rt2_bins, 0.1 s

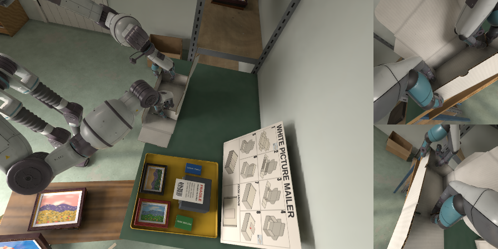R 744 -25 877, 22 -14 -96, 41 91 -4, 0, tips 20 41 153, 27 58 152, 9 56 77. L 696 183 903, 7 14 -99, -100 3 -6, 33, tips 22 -22 153, 21 -95 155, 8 -55 93. Base. Camera 818 -557 1692, 4 51 -86, 98 14 12

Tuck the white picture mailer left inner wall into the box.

0 128 128 128 128 128 128 255 128 128 128 128 128 128 128 128 128 128 128 130 129 127 126 188 128 128 128 128 128 128 128 128 128 128 128 128
